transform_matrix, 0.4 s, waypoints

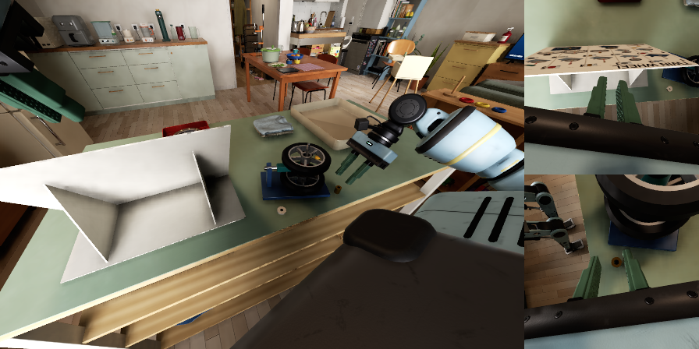R 358 -466 73, 13 52 -84, 97 -25 0, 32. L 506 24 343, 46 -25 -85, -49 -87 0, 15. Base. Camera 202 -49 428, 59 -43 -68, -59 -81 0
right matrix: 0.208 0.969 0.131 0.358 0.817 -0.246 0.521 -0.466 0.538 -0.001 -0.843 0.073; gripper: 0.032
left matrix: 0.743 -0.485 0.462 0.506 -0.413 -0.874 -0.254 0.024 0.527 -0.002 -0.850 0.343; gripper: 0.015
base: 0.000 0.000 0.000

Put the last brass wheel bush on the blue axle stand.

right matrix: 0.219 0.966 0.136 0.361 0.817 -0.258 0.516 -0.465 0.534 -0.002 -0.846 0.029
left matrix: 0.743 -0.485 0.462 0.506 -0.413 -0.875 -0.254 0.025 0.527 -0.002 -0.850 0.343
